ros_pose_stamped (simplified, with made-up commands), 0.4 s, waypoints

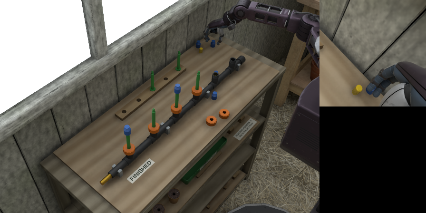R 627 -292 966, -2 8 -100, 98 19 -1, 37, tips 13 14 104, 20 64 105, 5 64 106, -9 34 55, -18 33 50. Base. Camera -67 816 1960, 45 -50 -74, -74 -67 1
pose: {position: {x: 0.6273, y: -0.2919, z: 0.9664}, orientation: {x: -0.635, y: -0.772, z: -0.023, w: 0.035}}
gripper: {position: 0.0372}
thumb: {thumb_x: 0.0128, thumb_y: 0.0143, thumb_z: 0.1040}
index: {index_x: 0.0199, index_y: 0.0645, index_z: 0.1050}
middle: {middle_x: 0.0054, middle_y: 0.0639, middle_z: 0.1056}
ring: {ring_x: -0.0086, ring_y: 0.0339, ring_z: 0.0551}
little: {little_x: -0.0183, little_y: 0.0330, little_z: 0.0500}
base: {forward: 0.0000, left: 0.0000, turn_left: 0.000}

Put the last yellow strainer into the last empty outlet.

pose: {position: {x: 0.6682, y: -0.2714, z: 0.9439}, orientation: {x: -0.569, y: -0.822, z: 0.001, w: 0.001}}
gripper: {position: 0.0376}
thumb: {thumb_x: 0.0123, thumb_y: 0.0138, thumb_z: 0.1040}
index: {index_x: 0.0199, index_y: 0.0645, index_z: 0.1049}
middle: {middle_x: 0.0055, middle_y: 0.0638, middle_z: 0.1056}
ring: {ring_x: -0.0087, ring_y: 0.0338, ring_z: 0.0551}
little: {little_x: -0.0177, little_y: 0.0329, little_z: 0.0494}
base: {forward: 0.0000, left: -0.0001, turn_left: 0.000}
